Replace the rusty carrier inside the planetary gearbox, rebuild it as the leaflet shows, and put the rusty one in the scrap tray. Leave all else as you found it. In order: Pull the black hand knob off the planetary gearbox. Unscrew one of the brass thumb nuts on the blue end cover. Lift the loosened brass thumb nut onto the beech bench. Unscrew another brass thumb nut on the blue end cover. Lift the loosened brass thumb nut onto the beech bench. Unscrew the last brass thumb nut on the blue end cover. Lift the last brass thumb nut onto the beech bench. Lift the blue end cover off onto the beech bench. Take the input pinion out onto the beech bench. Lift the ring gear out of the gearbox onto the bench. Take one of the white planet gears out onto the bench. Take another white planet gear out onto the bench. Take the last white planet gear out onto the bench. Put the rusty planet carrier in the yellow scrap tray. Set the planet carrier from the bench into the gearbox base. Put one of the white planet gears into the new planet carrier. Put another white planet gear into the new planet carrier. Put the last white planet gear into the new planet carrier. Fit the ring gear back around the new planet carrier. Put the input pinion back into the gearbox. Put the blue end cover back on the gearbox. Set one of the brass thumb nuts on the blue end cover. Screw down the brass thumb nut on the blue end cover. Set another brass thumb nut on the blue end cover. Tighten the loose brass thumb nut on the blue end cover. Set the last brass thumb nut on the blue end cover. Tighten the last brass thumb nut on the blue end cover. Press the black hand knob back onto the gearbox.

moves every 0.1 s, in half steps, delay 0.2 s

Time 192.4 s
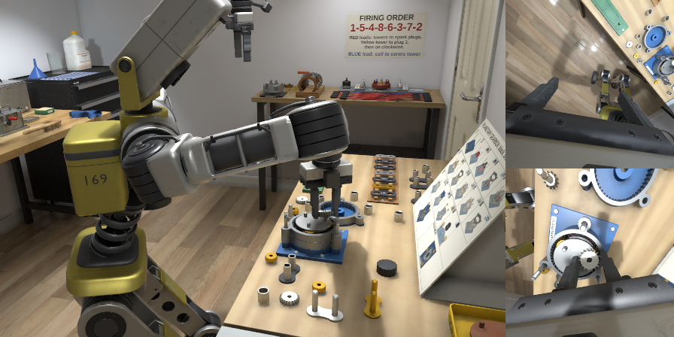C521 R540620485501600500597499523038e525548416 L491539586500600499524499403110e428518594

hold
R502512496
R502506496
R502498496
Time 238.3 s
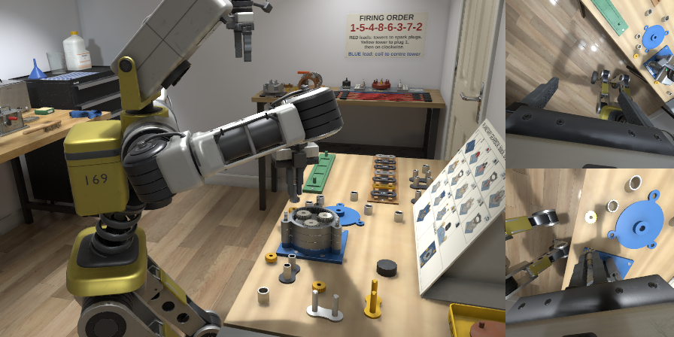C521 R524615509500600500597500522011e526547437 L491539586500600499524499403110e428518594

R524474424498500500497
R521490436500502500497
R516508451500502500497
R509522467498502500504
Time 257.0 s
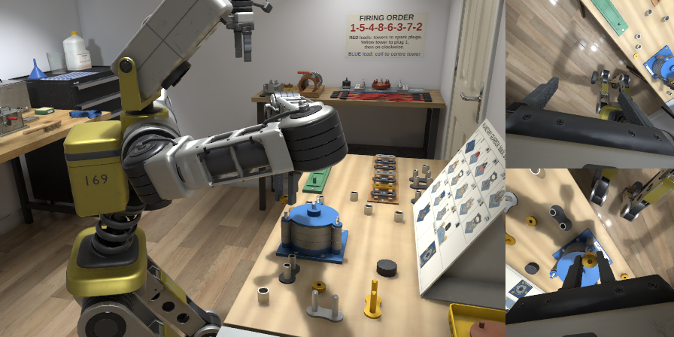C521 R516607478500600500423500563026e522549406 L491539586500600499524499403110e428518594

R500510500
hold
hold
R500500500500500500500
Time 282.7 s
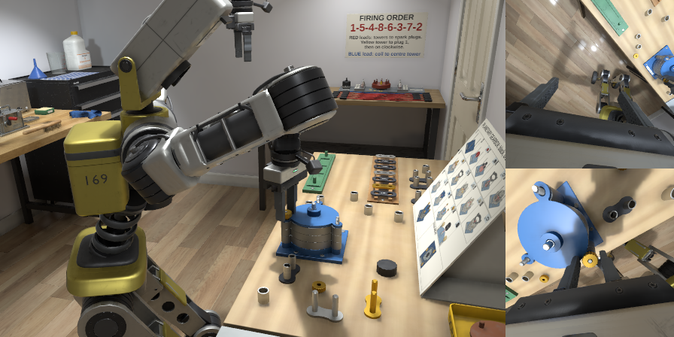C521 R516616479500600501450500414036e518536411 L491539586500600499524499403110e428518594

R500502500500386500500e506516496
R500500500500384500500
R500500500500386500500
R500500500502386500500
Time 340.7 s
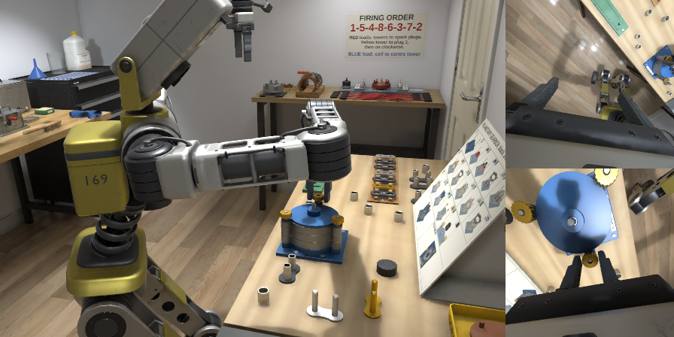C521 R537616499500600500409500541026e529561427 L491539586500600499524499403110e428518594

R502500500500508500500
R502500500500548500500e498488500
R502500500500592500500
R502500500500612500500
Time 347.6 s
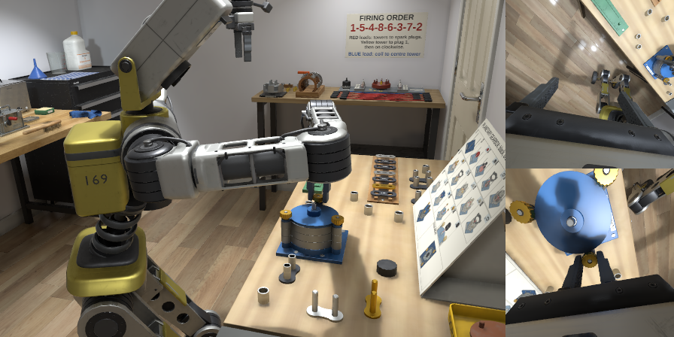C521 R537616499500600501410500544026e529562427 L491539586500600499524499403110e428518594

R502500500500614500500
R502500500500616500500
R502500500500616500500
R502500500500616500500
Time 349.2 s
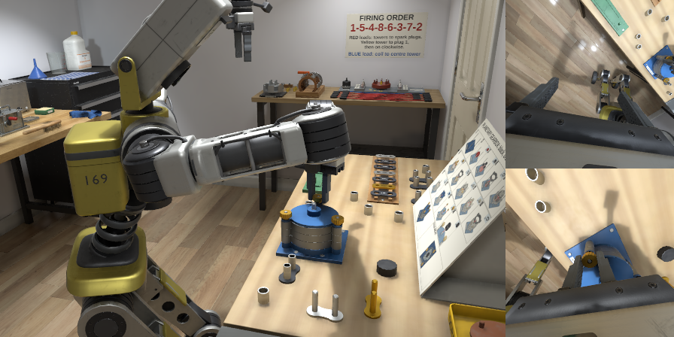C521 R537616499500600500576500435026e528554427 L491539586500600499524499403110e428518594

R500500500500616500500
R500500500500616500500
R500500500502614500500e494480502
R500500500502614500500
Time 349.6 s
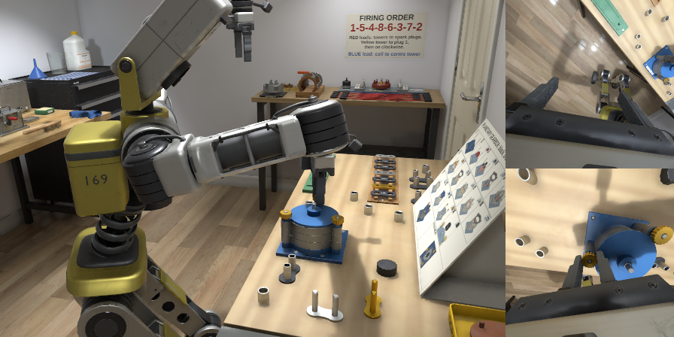C521 R537616499501600500498500400026e527551428 L491539586500600499524499403110e428518594

R500500500502614500500
R500500500502588500500
R500500500502542500500
hold
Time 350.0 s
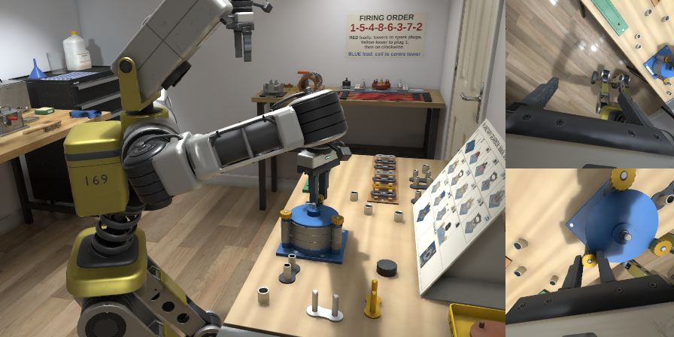C521 R537616499501600500424500435026e526547429 L491539586500600499524499403110e428518594

R500500500500502500500
hold
hold
R500500500500500500510
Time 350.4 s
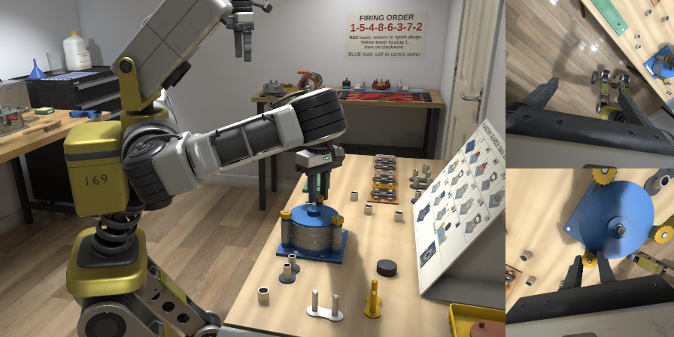C521 R537616499500600500418500443026e526546429 L491539586500600499524499403110e428518594

hold
hold
hold
R500500500500472500500
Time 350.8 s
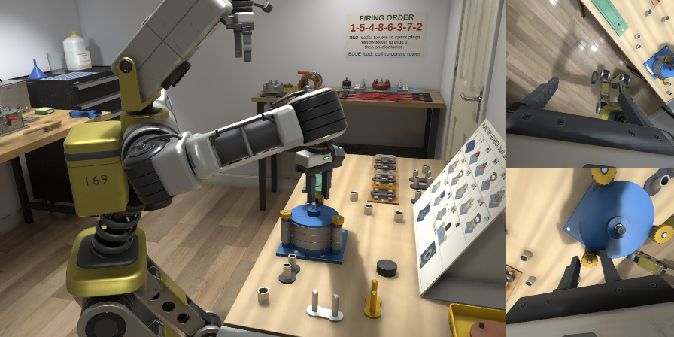C521 R537616499500600500418500443036e526546429 L491539586500600499524499403110e428518594

R500500500500426500500
R500500500500396500500
R500502500500388500500
R500500500500386500500e504510496
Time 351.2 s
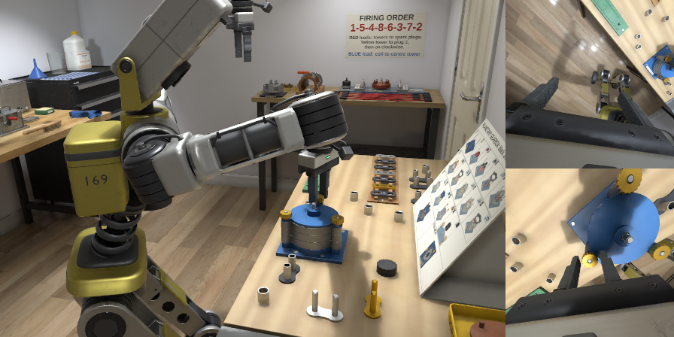C521 R537616499500600500444500417036e526547429 L491539586500600499524499403110e428518594

R500500500500386500500
R500500500500384500500
R500502498500384500500
R502500500500386500500
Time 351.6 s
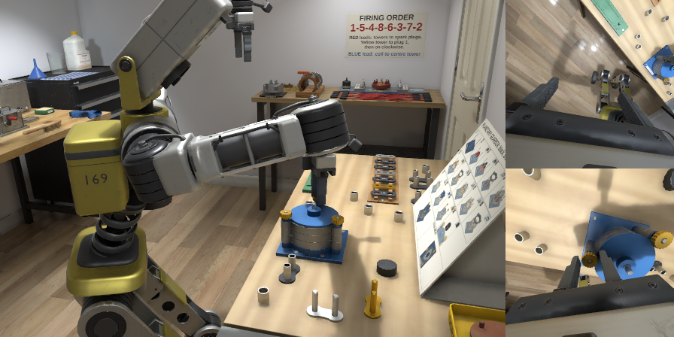C521 R537616499500600500527500404036e527550428 L491539586500600499524499403110e428518594

R500500500500386500500
R500500500500386500500
R500500500500386498500e500504498
R500500500500386498500
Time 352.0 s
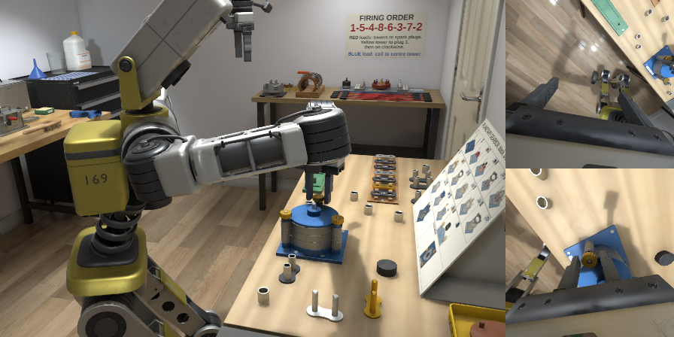C521 R538616499500600500591500459036e528554427 L491539586500600499524499403110e428518594

R500500500500384500500
R500500500500384500500
R500500500500386500500
R500500500498386500500
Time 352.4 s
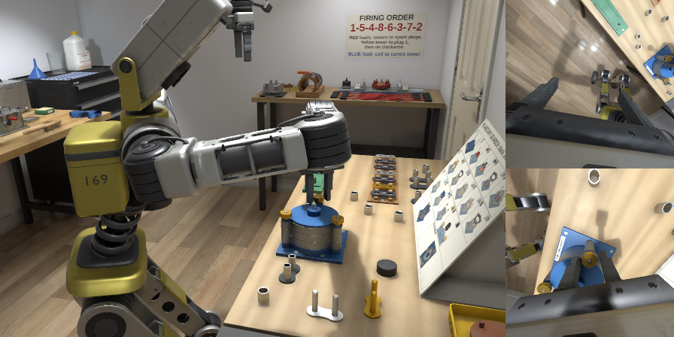C521 R538616499500600500590499544036e528556427 L491539586500600499524499403110e428518594

R500500500500386500500e500502502
R500500500500386500500
R500500500500386500500
R500500500500384500500
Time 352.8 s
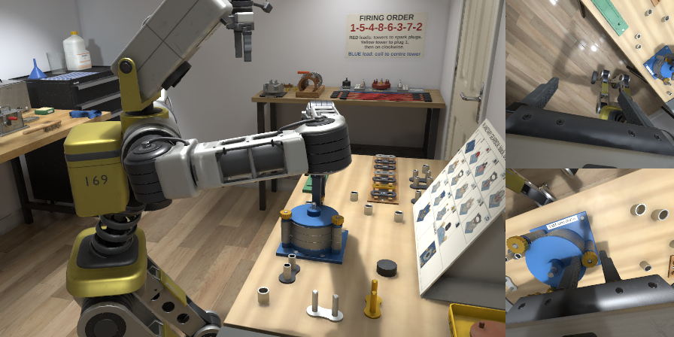C521 R538616499500600500525500597036e529558427 L491539586500600499524499403110e428518594

R500500500500384500500
R500500500500386498500
R500500500500386498500
R500500500500412500500e500498500
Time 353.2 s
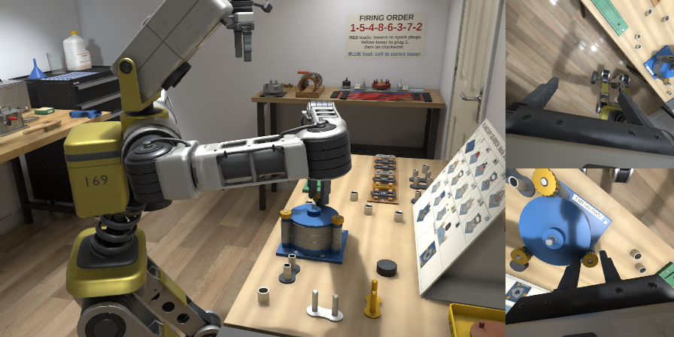C521 R538616499500600500450500587036e529560427 L491539586500600499524499403110e428518594

R500500500498458500500
hold
hold
hold
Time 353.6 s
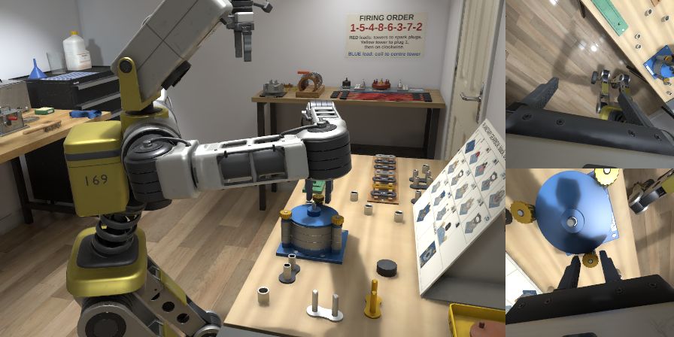C521 R538616499500600500409500542036e529561427 L491539586500600499524499403110e428518594

R500500500500500500464
hold
hold
hold
R502500500500526500500
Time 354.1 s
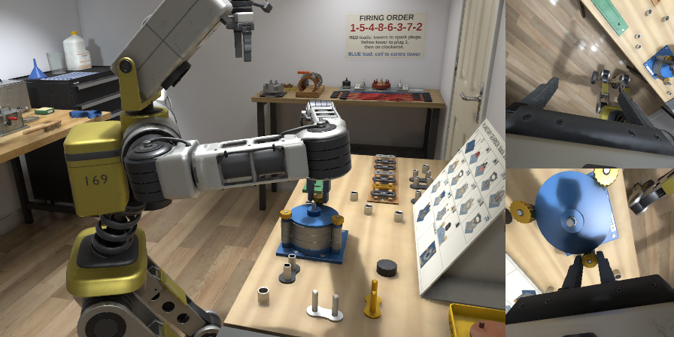C521 R537616499500600500409500541026e529561427 L491539586500600499524499403110e428518594

R502500500500572500500
R502500500502604500500
R502500500502616500500
R502500500500616500500
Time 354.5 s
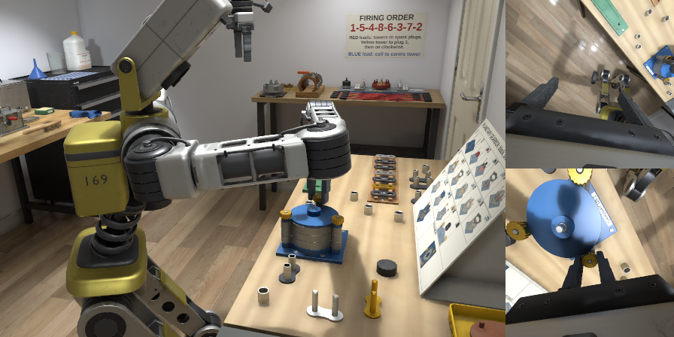C521 R537616499500600500429500570026e529560427 L491539586500600499524499403110e428518594

R502500500500616500500
R502500500500616500500
R502500500500616500500e498486498
R502500500502616500500
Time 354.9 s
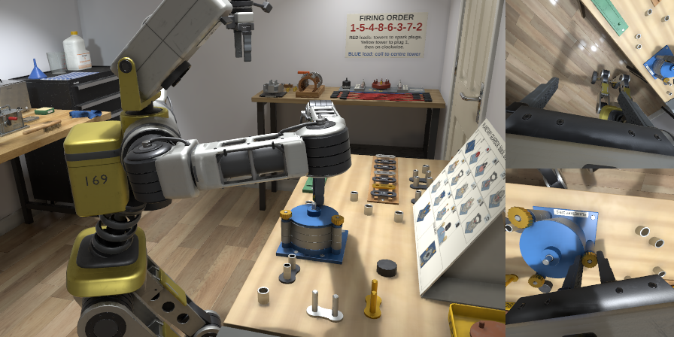C521 R537616499500600500508500600026e529559427 L491539586500600499524499403110e428518594

R502500500502618500500
R502500498502618500500
R502500498500614500500
R502500498500614500500e498486500
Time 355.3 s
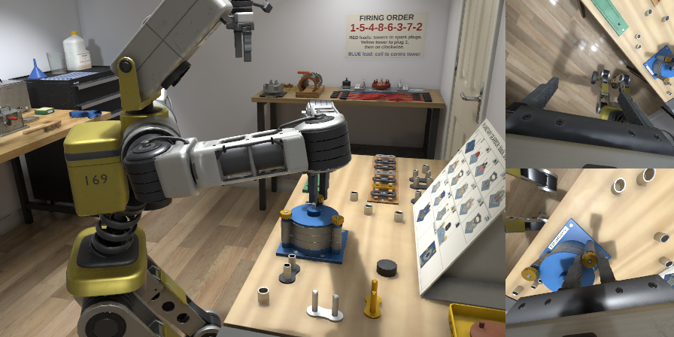C521 R537616499500600500582500557026e528557427 L491539586500600499524499403110e428518594

R502500498500616500500
R502500498500616500500
R502500498500614500500
R500500498500614500500e496484502
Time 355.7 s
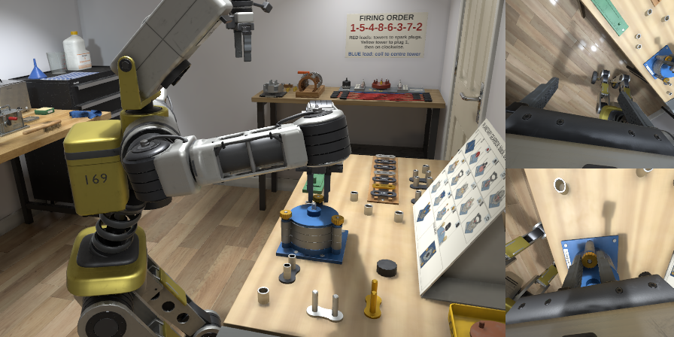C521 R537616499500600500596500473026e528555427 L491539586500600499524499403110e428518594

R500500498500616500500
R500500498500616500500
R500500498500614500500
R500500500500614500500
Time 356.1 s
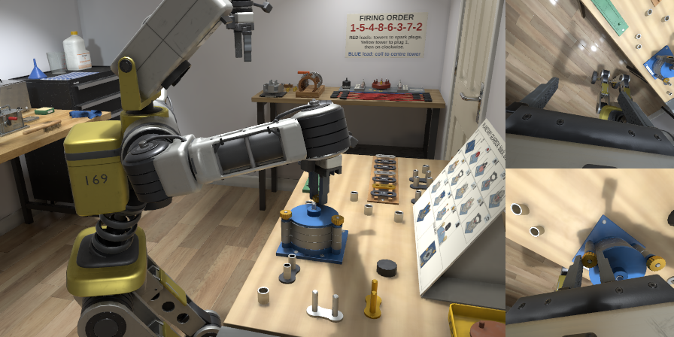C521 R538616499500600500541500409026e528552428 L491539586500600499524499403110e428518594

R500500500500614500500e494480502
R500500500502614500500
R500500500502616500500
R500500500502590500500
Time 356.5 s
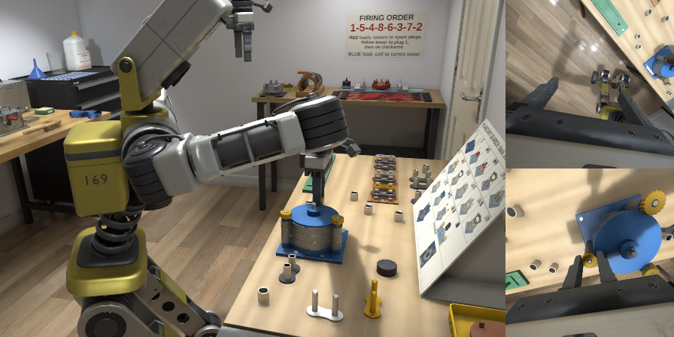C521 R538616499501600500457500410026e527549429 L491539586500600499524499403110e428518594

R500500500502542500500
hold
hold
R500500500500500500510
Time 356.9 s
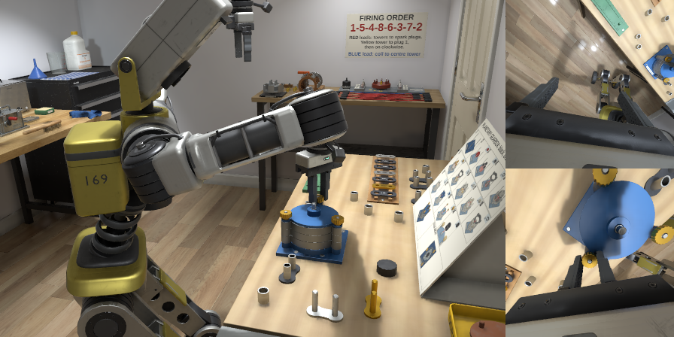C521 R537616499500600500418500443026e526547429 L491539586500600499524499403110e428518594

hold
hold
hold
R500500500502492500500
R500500500500452500500
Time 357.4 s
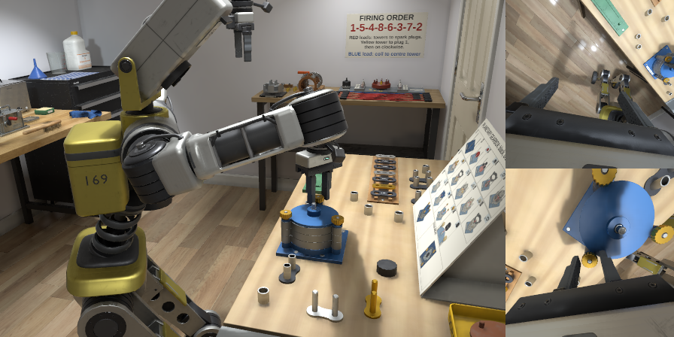C521 R537616499500600500418500443036e526546429 L491539586500600499524499403110e428518594

R500500500500408500500
R500502500500388500500
R500500500500386500500e504512498
R500500500500386498500
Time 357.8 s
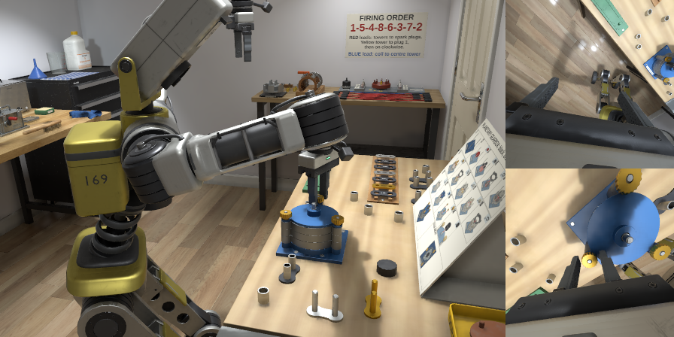C521 R537616499500600500443500418036e527548428 L491539586500600499524499403110e428518594

R502500500500384498500
R500502500500384500500
R500500500500386500500
R500500500500386500500
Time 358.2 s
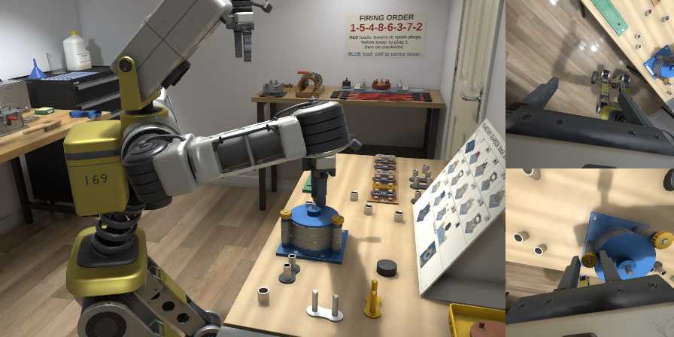C521 R537617499501600500527500404036e527552428 L491539586500600499524499403110e428518594

R500500500500386500500e502508500
R500500500500386500500
R500500500500386498500
R500500500500384498500
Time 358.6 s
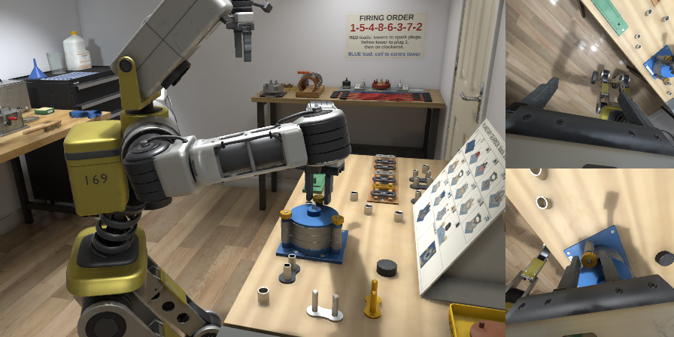C521 R538617499500600500591500459036e528554427 L491539586500600499524499403110e428518594

R500500500500384500500
R500500500500386500500
R500500500498386500500e500504502
R500500500498386500500
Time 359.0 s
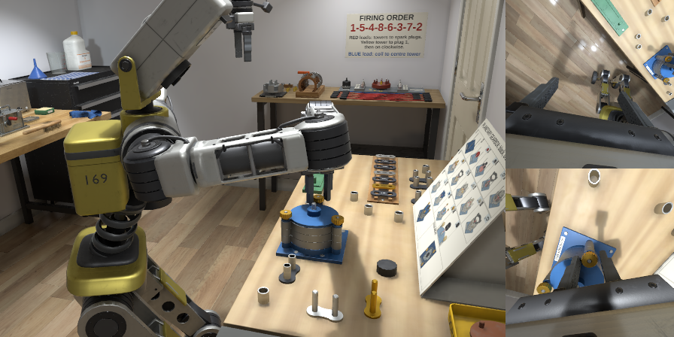C521 R538616499501600501590499544036e529557427 L491539586500600499524499403110e428518594

R500500500500386500500
R500500500500386500500
R500500500500384500500
R500500500500384500500e500500498
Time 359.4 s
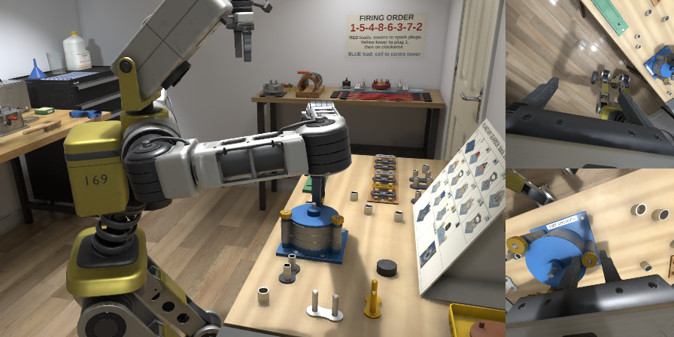C521 R538616499500600500525500597036e529559427 L491539586500600499524499403110e428518594

R500500500500386500500
R500500500500386498500
R500500500500394498500
R500500500500434500500
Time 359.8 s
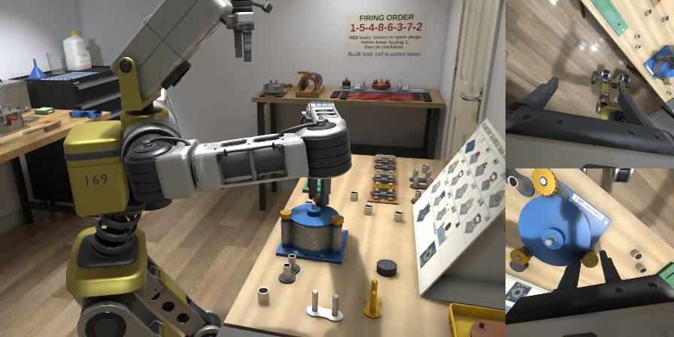C521 R538616499500600500441500581036e529560427 L491539586500600499524499403110e428518594

R500500500500476500500
hold
hold
R500500500500502500464
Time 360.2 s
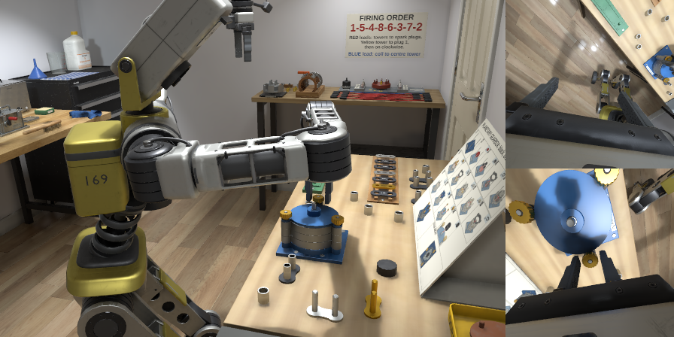C521 R538616499500600501409500541036e529561427 L491539586500600499524499403110e428518594

hold
hold
hold
R502500500500508500500
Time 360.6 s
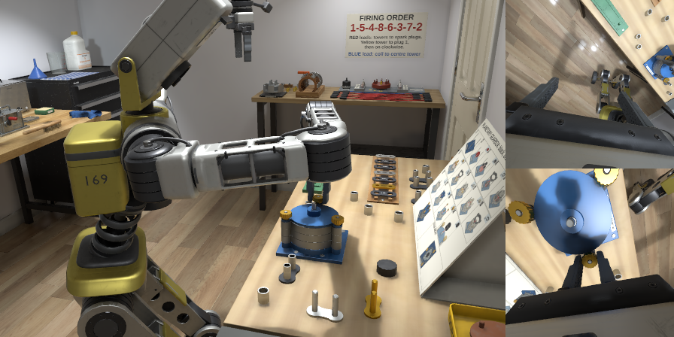C521 R537617499500600501409500541027e529561427 L491539586500600499524499403110e428518594

R502500500500548500500
R502500500500592500500
R502500500500612500500
R502500500500616500500e498486502
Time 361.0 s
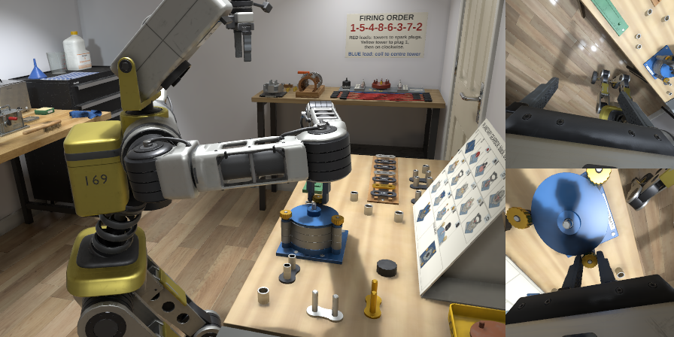C521 R537617499500600501416500555026e529561427 L491539586500600499524499403110e428518594

R502500500500616502500
R502500500500616502500
R502500500500616500500
R502500500500616500500
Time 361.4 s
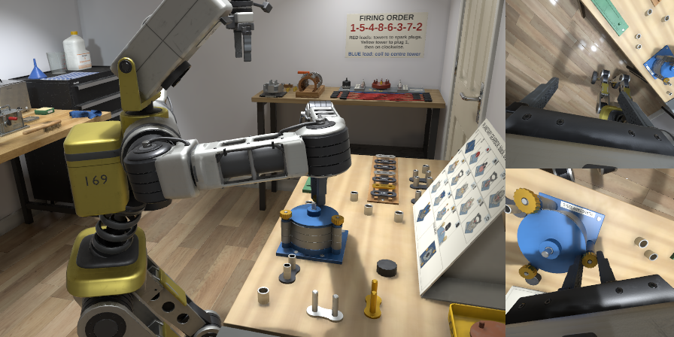C521 R537617499500600500486500599026e529559427 L491539586500600499524499403110e428518594

R502500500500618500500
R502500498500618500500
R502500498500616500500e498484498
R502500498500616500500
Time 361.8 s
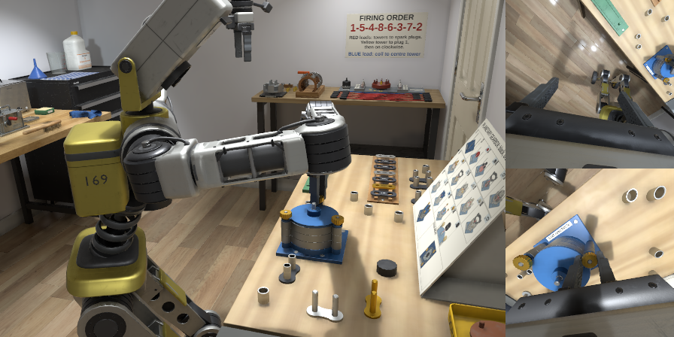C521 R537617499500600500567500574026e529558427 L491539586500600499524499403110e428518594

R502500498500616500500
R502500498500616500500
R502500498500616500500
R500500498500616500500
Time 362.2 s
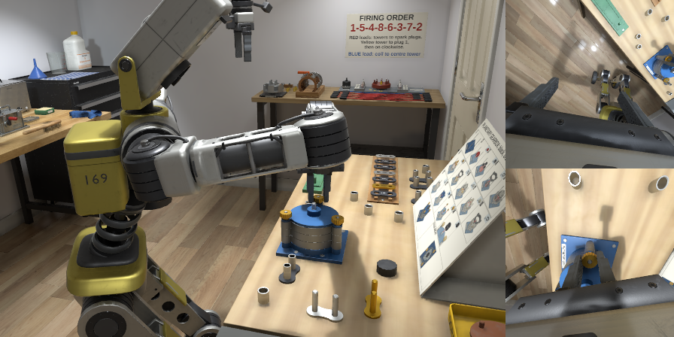C521 R537617499500600500600500496026e528556427 L491539586500600499524499403110e428518594

R500500498500618500500e496482502
R500500498500618500500
R500500498500616500500
R500500498500614500500
